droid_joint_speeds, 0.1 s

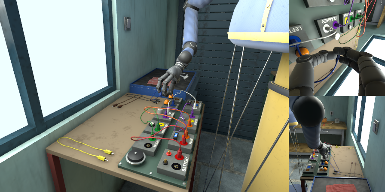R joints 19 82 -89 134 20 -23 38, 409 -294 123, 58 44 -69, 48 50 72, 0, tips 0 -11 159, 15 -1 157, -15 16 162. Torso joints 929. Base. Camera 600 580 453, -10 -93 -36, -99 10 1

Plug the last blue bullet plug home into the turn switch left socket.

[-0.35, 0.06, -0.20, 0.16, 0.63, -0.04, -1.77, 1.00, 0.000, 0.012, -0.009, 0.000, 0.000, 0.000, 0.000, 0.011, 0.021, 0.000, 0.000, 0.000, 0.00]
